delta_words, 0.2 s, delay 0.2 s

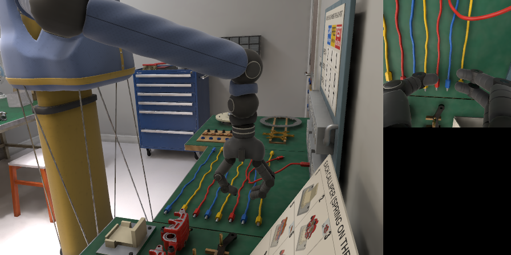R 127 442 794, 1 100 1, 96 -1 -28, 35, tips 0 -30 159, 15 28 160, -15 28 160. Base. Camera 499, -1 29 96, 100 5 0

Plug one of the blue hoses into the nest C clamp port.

R right 2 down 21 near 4 tipnear 2 cw 2 tipleft 1 close 15t500507499i500492500m500493500 B500500500
